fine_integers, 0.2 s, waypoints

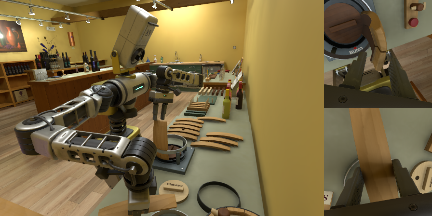R 329 -461 148, -26 21 -94, -46 83 31, 44. L 236 -60 250, -11 -20 -97, -48 -85 23, 36. Base. Camera 557 -791 554, -36 88 -31, 93 37 -5
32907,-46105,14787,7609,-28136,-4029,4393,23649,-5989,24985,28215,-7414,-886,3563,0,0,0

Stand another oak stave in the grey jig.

34102,-40685,17273,12673,-26707,-6727,3383,24910,-6755,28480,28246,-5780,-217,3563,-1,-1,0
